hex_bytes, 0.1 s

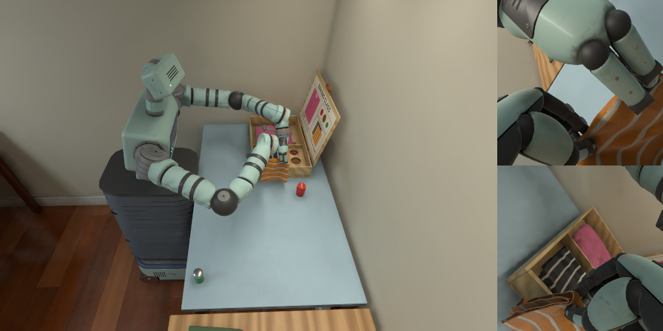R 94 871 928, 14 99 0, -1 0 100, 1, tips 13 35 103, 17 49 104, 3 49 105. L 171 872 931, 17 99 0, -4 0 100, 0, tips 14 -35 102, 18 -48 105, 3 -48 103. Base. Camera 1042, 1 70 72, 100 -2 0

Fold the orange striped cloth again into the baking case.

80A85B820800800800FFF80080080080080080080080080080885981B800800800FFF800800800800800800800800800800800800
